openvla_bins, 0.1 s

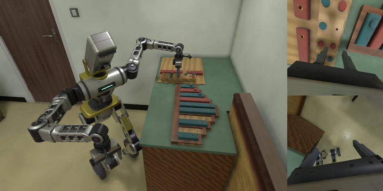R -160 314 860, 7 80 60, -79 41 -45, 110. L 280 -185 1522, 7 80 59, -18 60 -78, 46. Base. Camera 1652, -7 -80 -60

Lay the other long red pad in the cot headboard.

128 128 128 128 128 128 255 124 117 143 128 128 128 107 128 128 128
